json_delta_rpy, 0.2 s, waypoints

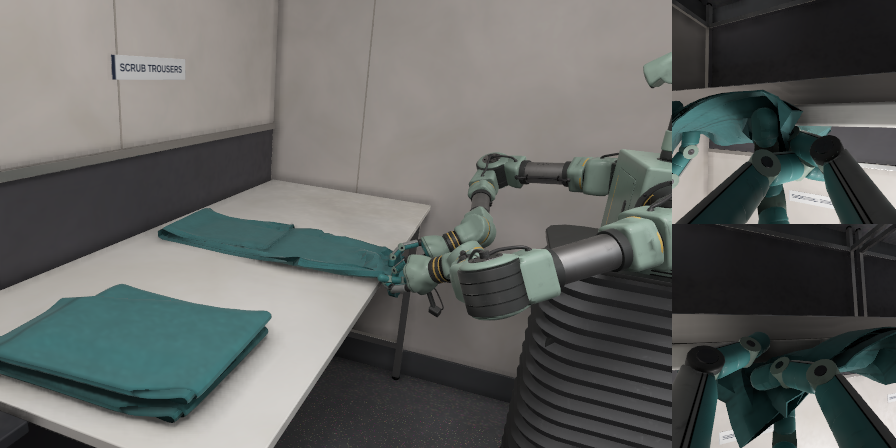R 578 -46 797, 80 31 -51, -4 88 47, 23, tips 0 -23 149, -16 -12 126, -14 9 144. L 579 78 808, 81 -29 -50, 6 90 -43, 31, tips 0 -9 141, -29 18 119, 28 0 127. Base. Camera 361 1161 1299, 29 -91 -31, -94 -33 8

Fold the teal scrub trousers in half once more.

{"right": {"position": {"x": -0.5, "y": 0.7, "z": 6.6}, "rotation": {"roll": -2.2, "pitch": -1.6, "yaw": 0.4}, "grip": 0.18, "thumb": {"thumb_x": 0.0, "thumb_y": 39.0, "thumb_z": -25.0}, "index": {"index_x": 0.0, "index_y": 2.0, "index_z": 1.0}, "middle": {"middle_x": 35.0, "middle_y": -21.0, "middle_z": -28.0}}, "left": {"position": {"x": -1.9, "y": 0.1, "z": 0.6}, "rotation": {"roll": 0.0, "pitch": -0.1, "yaw": 0.0}, "grip": 0.30, "thumb": {"thumb_x": 0.0, "thumb_y": -14.9, "thumb_z": -11.9}, "index": {"index_x": 4.9, "index_y": -4.0, "index_z": 6.9}, "middle": {"middle_x": 1.0, "middle_y": 14.0, "middle_z": -7.0}}}
